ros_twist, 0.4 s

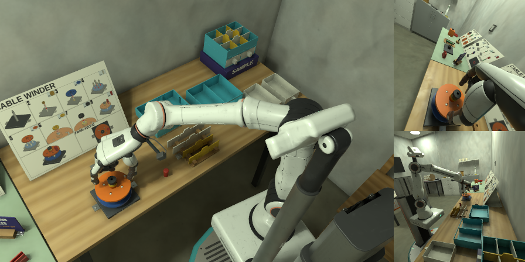R 385 469 895, -1 14 -99, 18 97 14, 59, tips 21 11 177, 21 122 178, 8 62 105, -14 57 94, -30 56 84. Base. Camera -264 582 1913, 54 -35 -77, -47 -88 7

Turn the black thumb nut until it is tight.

twist: {linear: {x: 0.004, y: -0.018, z: -0.018}, angular: {x: 0.24, y: -0.02, z: 0.62}}
gripper: {position: 0.060}
thumb: {thumb_x: 0.000, thumb_y: 0.000, thumb_z: 0.000}
index: {index_x: 0.000, index_y: 0.000, index_z: 0.000}
middle: {middle_x: 0.000, middle_y: 0.000, middle_z: 0.000}
ring: {ring_x: 0.000, ring_y: 0.000, ring_z: 0.000}
little: {little_x: 0.000, little_y: 0.000, little_z: 0.000}
cmd_vel: {linear: {x: 0.000, y: 0.000}, angular: {z: 0.000}}
